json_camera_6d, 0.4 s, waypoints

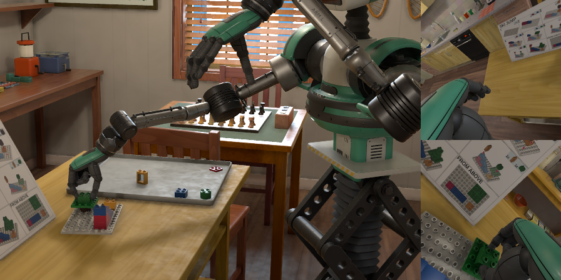R -340 148 1667, -3 96 27, -100 -4 1, 14, tips 15 26 124, 15 66 125, 7 45 63, -10 44 56, -22 42 51. L 22 -115 1177, -2 96 26, 96 -6 27, 96, tips 15 12 123, 21 -106 124, 4 -106 125, -13 -107 122, -28 -104 102. Base. Camera 637, 2 -97 -26
{"right": {"position": [-0.340, 0.148, 1.667], "rotation": [-0.020, 0.271, -0.962, -0.999, -0.037, 0.011], "gripper": 0.014, "thumb": [0.015, 0.026, 0.124], "index": [0.015, 0.066, 0.125], "middle": [0.007, 0.045, 0.063], "ring": [-0.010, 0.044, 0.056], "little": [-0.022, 0.042, 0.051]}, "left": {"position": [0.022, -0.115, 1.177], "rotation": [-0.279, -0.258, 0.925, 0.960, -0.057, 0.273], "gripper": 0.096, "thumb": [0.015, 0.012, 0.123], "index": [0.021, -0.106, 0.124], "middle": [0.004, -0.106, 0.125], "ring": [-0.013, -0.107, 0.122], "little": [-0.028, -0.104, 0.102]}, "base": [0.000, 0.000, 0.000]}

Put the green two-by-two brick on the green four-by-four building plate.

{"right": {"position": [-0.340, 0.160, 1.671], "rotation": [-0.021, 0.273, -0.962, -0.999, -0.032, 0.012], "gripper": 0.000, "thumb": [0.018, 0.059, 0.111], "index": [0.021, 0.035, 0.112], "middle": [0.007, 0.045, 0.062], "ring": [-0.010, 0.044, 0.055], "little": [-0.022, 0.042, 0.050]}, "left": {"position": [0.020, -0.114, 1.177], "rotation": [-0.279, -0.258, 0.925, 0.960, -0.058, 0.273], "gripper": 0.096, "thumb": [0.015, 0.012, 0.123], "index": [0.021, -0.106, 0.124], "middle": [0.004, -0.106, 0.125], "ring": [-0.013, -0.107, 0.122], "little": [-0.028, -0.104, 0.102]}, "base": [0.000, 0.000, 0.000]}
